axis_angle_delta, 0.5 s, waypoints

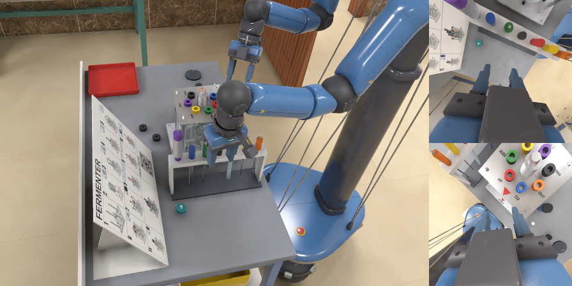R 430 -1 228, 23 35 -91, 84 -54 0, 50. L 552 315 228, 3 -12 -99, -97 -24 0, 44. Base. Camera 741 947 959, -18 -67 -72, -98 19 7

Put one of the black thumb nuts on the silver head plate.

right position: -0.2 -0.7 0.1; rotation: 0.82 -0.20 -0.54 0.7
left position: -0.2 -0.7 0.4; rotation: 0.95 -0.33 0.00 0.7
base: -3.2 -6.5 -6.3
